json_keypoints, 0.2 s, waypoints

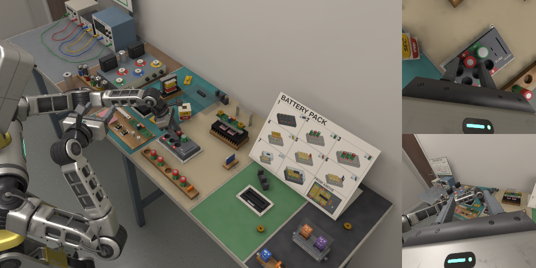R 370 -77 436, 57 81 -15, 82 -57 2, 65. L 662 105 48, 39 -22 -89, -49 -87 0, 44. Base. Camera 318 -967 1186, 27 64 -71, 92 -39 1
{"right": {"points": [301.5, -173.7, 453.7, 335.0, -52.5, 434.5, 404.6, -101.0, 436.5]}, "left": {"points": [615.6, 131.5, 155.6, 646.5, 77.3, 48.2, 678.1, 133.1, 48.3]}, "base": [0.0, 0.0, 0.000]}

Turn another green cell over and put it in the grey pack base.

{"right": {"points": [328.1, -175.7, 422.3, 377.2, -67.4, 388.9, 422.9, -104.3, 388.2]}, "left": {"points": [612.3, 133.9, 179.2, 643.8, 76.6, 73.5, 675.7, 132.3, 72.4]}}
